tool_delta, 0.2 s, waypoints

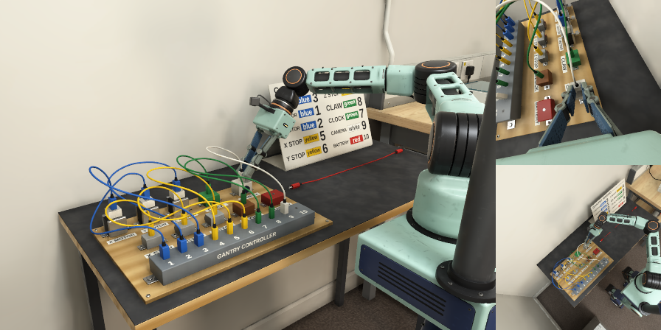R -6 441 1075, -50 78 -38, -60 0 80, 16. Base. Camera 514, 0 37 93, 100 1 0

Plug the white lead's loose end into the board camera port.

R500500500500499500515 B500500500
